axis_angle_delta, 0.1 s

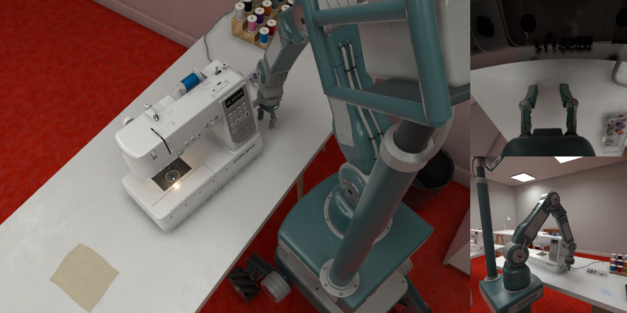R 416 -54 38, -1 11 -99, 100 7 -1, 35. Camera -158 476 1086, 44 -31 -85, -64 -76 -6

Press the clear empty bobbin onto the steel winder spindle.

position: -0.1 0.4 -1.9; rotation: -0.06 -0.96 -0.27 0.1
